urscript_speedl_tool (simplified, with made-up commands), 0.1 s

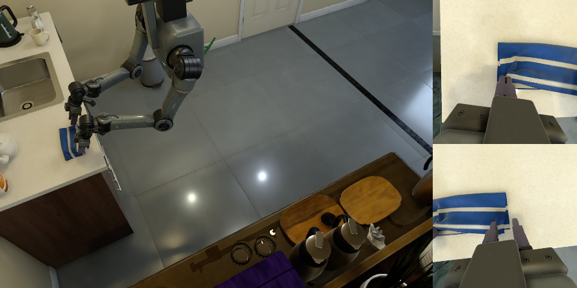R -769 1315 1114, -37 91 -20, -48 -1 88, 33. L -685 1343 932, -40 91 -13, -31 0 95, 2. Base. Camera 2276, 1 81 59, 100 -2 0

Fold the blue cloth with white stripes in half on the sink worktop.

right: speedl(in_tool([0.000, 0.000, 0.000, 0.00, 0.00, 0.00]), a=5)
right: rq_move(166)
left: speedl(in_tool([0.000, 0.000, 0.000, 0.00, 0.00, 0.00]), a=5)
left: rq_move(254)
set_base([0.000, 0.000, 0.00])
